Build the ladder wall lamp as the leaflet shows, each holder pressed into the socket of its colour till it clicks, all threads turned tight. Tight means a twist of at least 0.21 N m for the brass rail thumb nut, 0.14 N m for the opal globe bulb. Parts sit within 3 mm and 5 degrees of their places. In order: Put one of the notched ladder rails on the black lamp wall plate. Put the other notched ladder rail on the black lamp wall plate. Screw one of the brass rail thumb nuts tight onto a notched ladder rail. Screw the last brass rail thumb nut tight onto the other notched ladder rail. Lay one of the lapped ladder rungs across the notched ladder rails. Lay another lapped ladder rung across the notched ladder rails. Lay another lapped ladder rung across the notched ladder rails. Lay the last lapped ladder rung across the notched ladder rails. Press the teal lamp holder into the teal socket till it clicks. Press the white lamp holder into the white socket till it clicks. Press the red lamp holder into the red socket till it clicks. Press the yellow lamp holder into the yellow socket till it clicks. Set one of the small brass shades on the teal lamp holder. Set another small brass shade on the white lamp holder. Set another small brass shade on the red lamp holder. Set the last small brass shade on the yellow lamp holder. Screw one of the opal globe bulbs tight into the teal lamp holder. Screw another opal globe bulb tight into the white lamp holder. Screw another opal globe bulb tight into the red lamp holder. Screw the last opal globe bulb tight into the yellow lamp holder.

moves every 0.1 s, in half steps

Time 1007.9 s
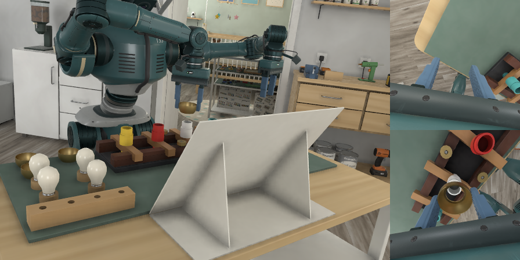C517 R504571532500600500401500516056e438502497 L572565583500600500443500418056e565529655

R583500559
R581510555
R573520549
R548530532
R519534511
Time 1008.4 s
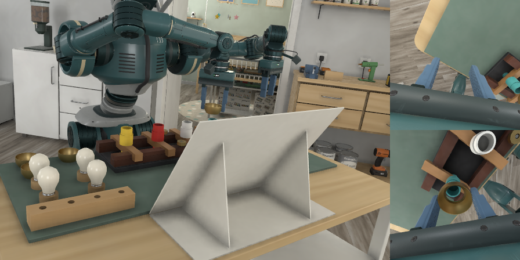C517 R523574546500600500401500516056e457508511 L572565583500600500443500418056e565529655

R506524499
hold
hold
hold
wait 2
R500504500
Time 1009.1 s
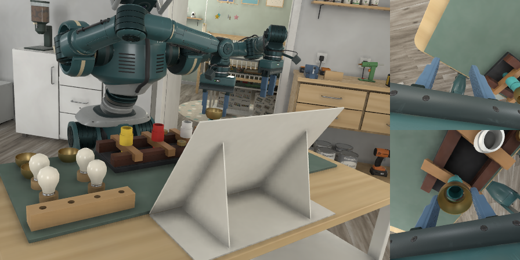C517 R524577546501600500401501516056e458509511 L572565583500600500443500418056e565529655

R500508500
R500510500
R500512500
R500516500
R500518500
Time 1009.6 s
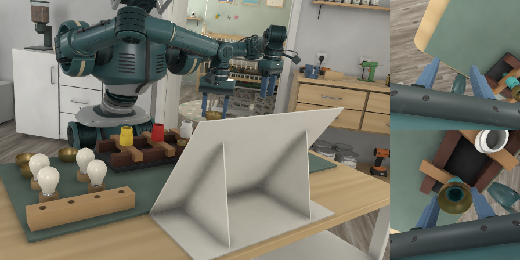C517 R524580546501600500401501516056e459511510 L572565583500600500443500418056e565529655

R500518500
R499516502
hold
R500502500
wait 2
R500502500500500500514
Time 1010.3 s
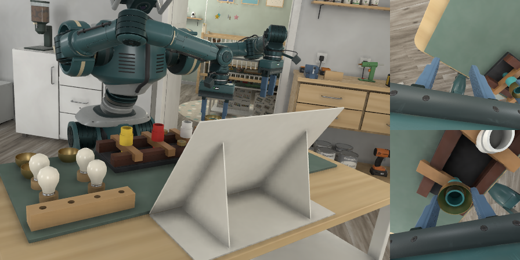C517 R524583546501600500401501516056e459512510 L572565583500600500443500418056e565529655

hold
hold
hold
R500486500
R498462499e492476504
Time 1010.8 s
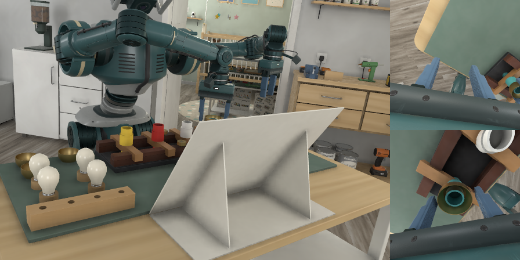C517 R524583546500600500401500516070e459512510 L572565583500600500443500418056e565529655

R484442491
R460436481
R436446466
R417468458
R409490455500500500503
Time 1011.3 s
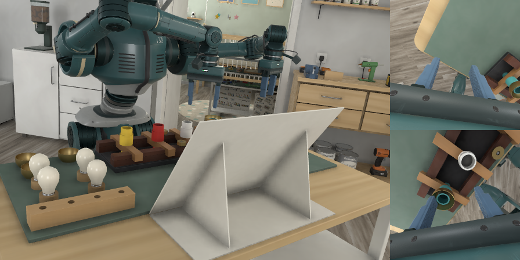C517 R511569540501600500401501516070e446503502 L572565583500600500443500418056e565529655

R406502453e414486448
R406510453e412492454
R406514453e410500458
R406516453e406508463
R406516450e402510469
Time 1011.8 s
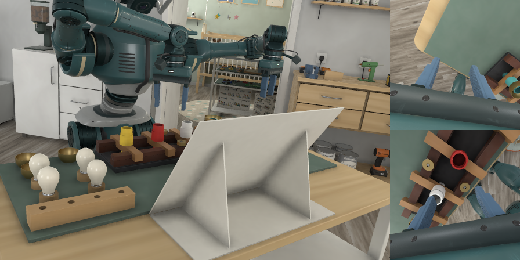C517 R486571527502600500401502516073e421501490 L572565583500600500443500418056e565529655

R406516453
R408514454
R408514454
R406514453
R406514453e387530507
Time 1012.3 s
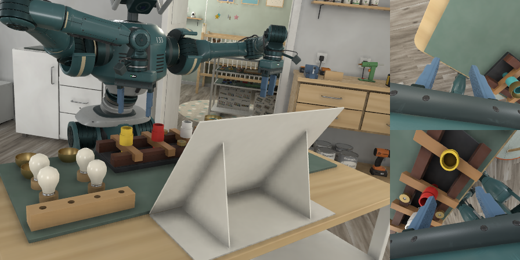C517 R460575514502600500401502516073e391508485 L572565583500600500443500418056e565529655

R406514453e384532518
R406516453
R406518453
R409524455
R414534456
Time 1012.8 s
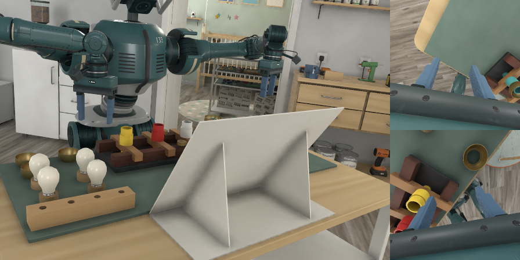C517 R435580501502600500401502516073e359522493 L572565583500600500443500418056e565529655

R423550460
R437566467
R459568478
R481558489
R495538497
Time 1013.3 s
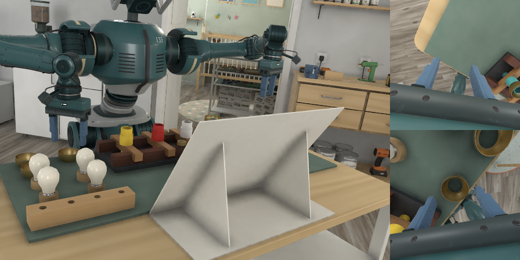C517 R421595494501600500401501516073e346534503 L572565583500600500443500418056e565529655

R500516500499500502500
hold
hold
R502516501
R502530501
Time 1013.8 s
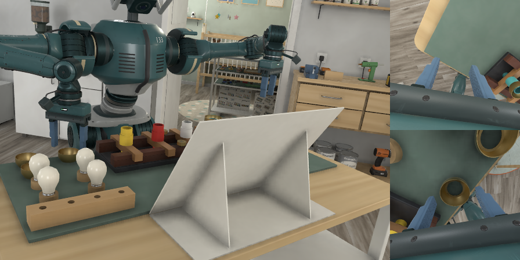C517 R421599494500600499401500516073e346534502 L572565583500600500443500418056e565529655

R501532498
R500528500
R500516500
hold
hold
R500500500500500500460
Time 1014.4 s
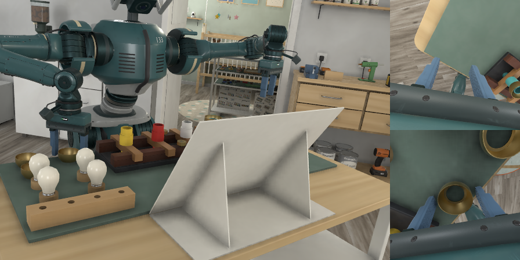C517 R421604494500600499401500516073e347534501 L572565583500600500443500418056e565529655

R500500500500500500460
R500500500500500500460
R500500500500500500460
R500500500500500500460
R500500500500500500490
R500500500500500500490
R500500500500500500490
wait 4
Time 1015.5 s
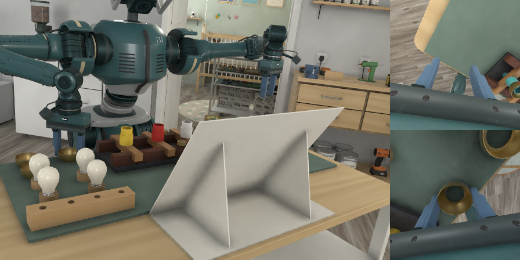C517 R421604494500600499401500516056e347534501 L572565583500600500443500418056e565529655

R502468501
R506434502
R517412507
R527408514
R542414520
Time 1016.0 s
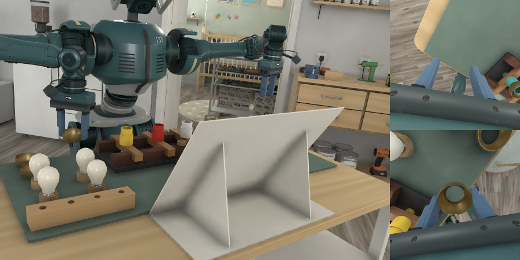C517 R424587495501600499401501516056e349531500 L572565583500600500443500418056e565529655

R559424527
R574442533e580436454
R584462538e592434457
R591476541e604440461
R595486543e611450469
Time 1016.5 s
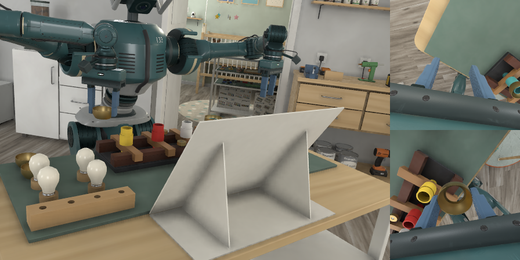C517 R445573505500600499401500516056e371515488 L572565583500600500443500418056e565529655

R596492541e615460476
R594494540e611466486
R595496543
R596496544
R595496543
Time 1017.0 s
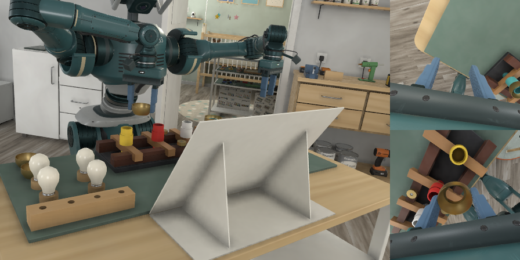C517 R470571517500600500401500516056e403506485 L572565583500600500443500418056e565529655

R596496541e603486517
R594498540e600488525
R594500540e598496531
R591508541e593504532
R580518535
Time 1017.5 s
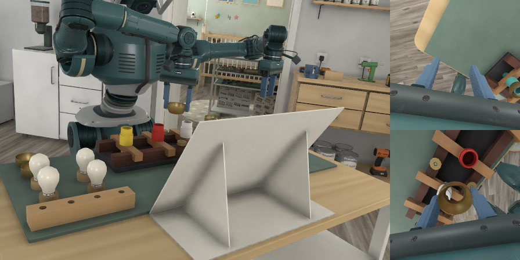C517 R495572528500600500401500516056e431504492 L572565583500600500443500418056e565529655

R553530523
R523536506
R506524499
hold
hold
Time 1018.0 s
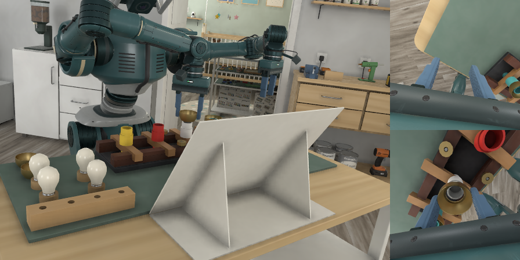C517 R503578531500600500401500516056e438507495 L572565583500600500443500418056e565529655

hold
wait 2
R498504499
R498508499
R500510500
R500512500500498500500
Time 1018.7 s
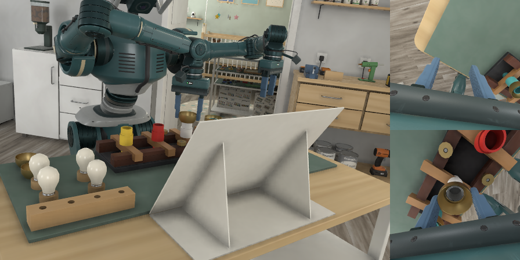C517 R502579531500600500401501516056e438508494 L572565583500600500443500418056e565529655

R500516500
R500518500
R500516500
R500516500
hold
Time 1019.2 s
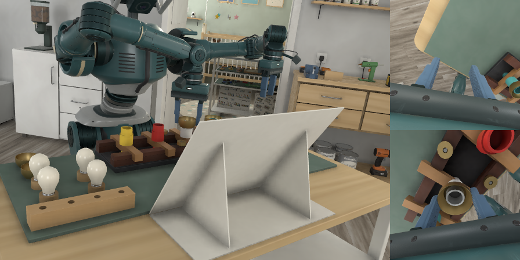C517 R502583531501600500401501515056e439510494 L572565583500600500443500418056e565529655

hold
hold
R500502500500500500514
hold
hold
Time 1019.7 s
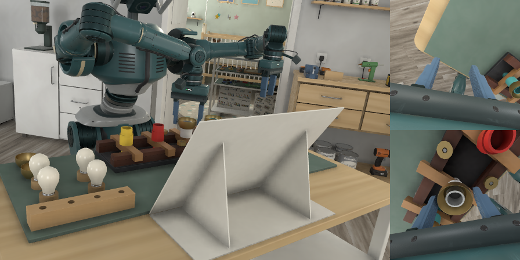C517 R502584531500600500401500515069e439510494 L572565583500600500443500418056e565529655

hold
R498486499
R497460498
R477448484
R448454463
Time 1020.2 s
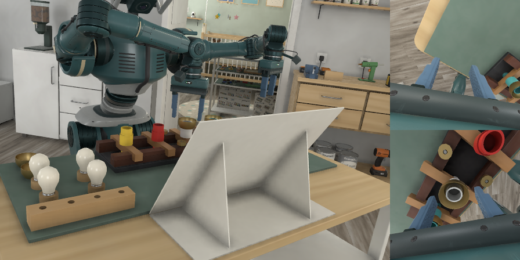C517 R500577530501600500401501515070e436507493 L572565583500600500443500418056e565529655

R422468444e407482468
R412486437e397492468
R410500436500500500503e393506471
R409506435e391514477
R409508435e393518485
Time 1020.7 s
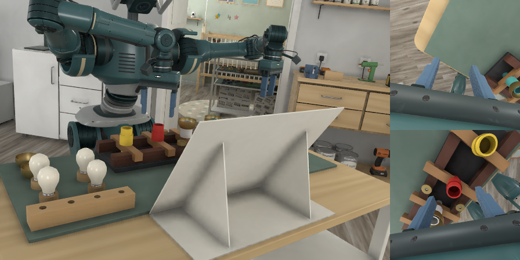C517 R477573513501600500401501515073e408507485 L572565583500600500443500418056e565529655

R409510438e390522493
R410510436e391528501
R409510435e395532509
R409510435e397534517
R409510435e404534525
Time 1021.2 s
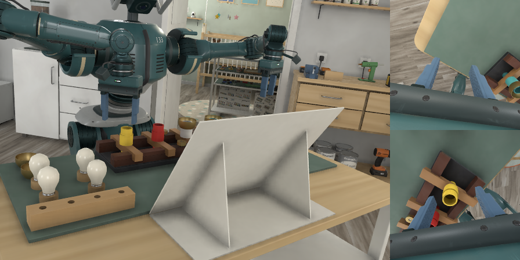C517 R453576496501600500401501515073e377515486 L572565583500600500443500418056e565529655

R409510435
R410510436
R409512435
R410512436
R412518437
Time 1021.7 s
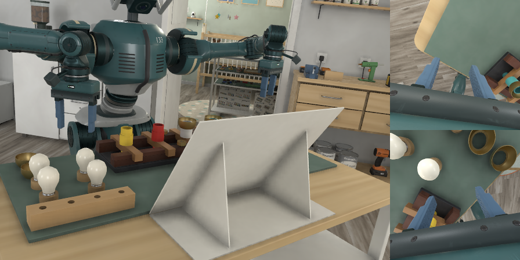C517 R428579478501600500401501515073e354526496 L572565583500600500443500418056e565529655

R413526436
R421542441
R436562452
R457570467
R480562483
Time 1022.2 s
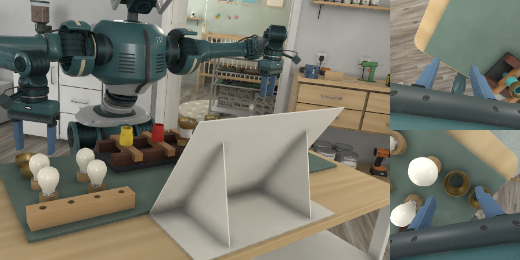C517 R409592464501600500401501515073e344534504 L572565583500600500443500418056e565529655

R495540497
R500518500
hold
hold
hold
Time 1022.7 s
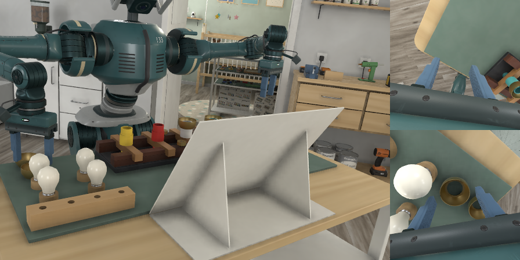C517 R408598464500600499401500515073e344535504 L572565583500600500443500418056e565529655

R502514501
R503528500
R501532498
R500528500
R499516502
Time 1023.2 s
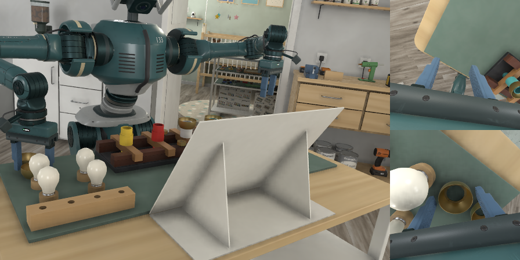C517 R408604464500600499401500515073e345535503 L572565583500600500443500418056e565529655

hold
hold
R500500500500500500460
R500500500502500501460
R500500500502500501460
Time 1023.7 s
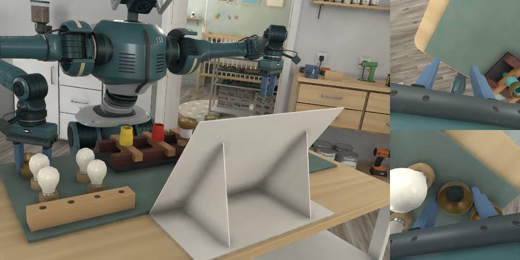C517 R408605464500600500401500515057e345535503 L572565583500600500443500418056e565529655

R500500500500500500460
R500500500498500499490
R500500500500500500490
R500500500500500500490
hold
hold
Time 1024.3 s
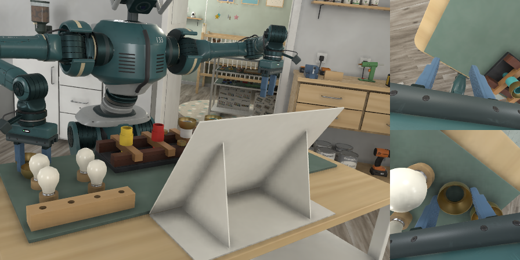C517 R408604464500600499401500515056e345535503 L572565583500600500443500418056e565529655

hold
hold
R509470504
R519442511
R539428528
R557432543e524474480
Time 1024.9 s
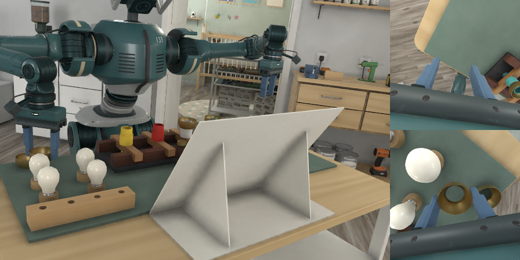C517 R414593468500600499401501515056e346534502 L572565583500600500443500418056e565529655

R572442551e536462470
R577454555
R581462558
R583468559
R583472559
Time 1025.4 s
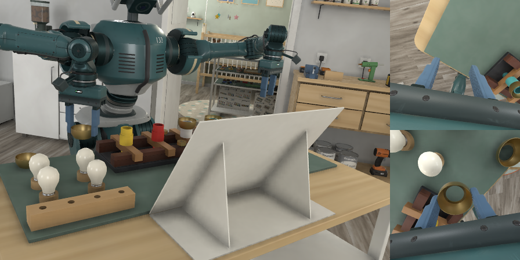C517 R436581484500600499401500515056e359524493 L572565583500600500443500418056e565529655

R585472563
R586470562e585454470
R583470559e592452477
R583470559e595456484
R585474560e596462490
